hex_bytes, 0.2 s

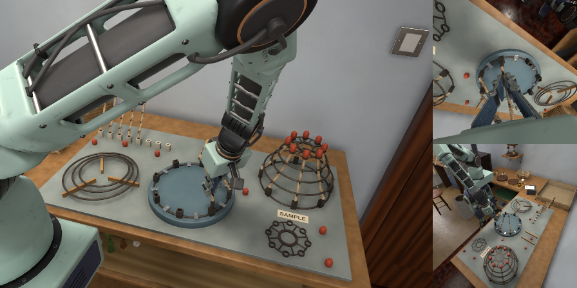R 29 563 597, -17 94 29, -85 1 -53, 7. Base. Camera 686, 5 57 82, 100 -8 0

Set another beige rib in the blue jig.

81980183F800800800FFF800800800
